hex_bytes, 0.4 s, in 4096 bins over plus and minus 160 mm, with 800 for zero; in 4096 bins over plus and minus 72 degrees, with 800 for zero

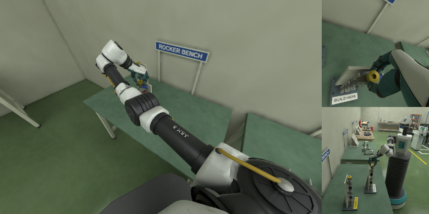R -119 367 571, -2 100 5, 91 0 42, 24, tips 16 27 124, 24 66 126, 6 66 125, -10 43 56, -22 42 51. Base. Head -26 44. Camera 702, 1 72 70, 100 -2 0

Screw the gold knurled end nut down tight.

7FB7FC7FF7FF7FB826E8D800800800800800800800800800800800800800800800800800800800800
